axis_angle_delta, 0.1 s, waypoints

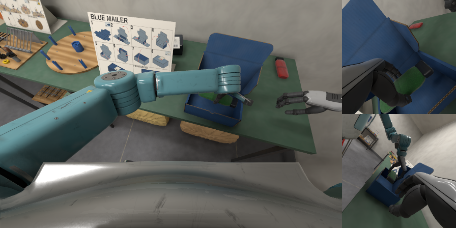R 357 -432 955, 20 32 -93, 43 82 38, 33, tips 15 23 124, 21 71 125, 4 71 125. L 444 -205 916, 0 0 -100, -91 41 0, 50, tips 16 -13 124, 22 -78 125, 5 -79 126. Base. Head 0 63. Camera 122 0 1369, 45 0 -89, 0 -100 0

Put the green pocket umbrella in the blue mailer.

right position: 0.0 0.0 -0.1; gripper: 3.3; thumb: 0.0 0.0 0.0; index: 0.0 0.0 0.0; middle: 0.0 0.0 0.0
left position: 1.6 -0.5 -5.1; rotation: 0.24 0.16 -0.96 0.4; gripper: 3.6; thumb: 0.2 -2.5 -0.5; index: -0.1 1.6 -0.3; middle: 0.0 1.0 -0.2
base: 0.0 0.0 0.0
head: 0.0 -0.1
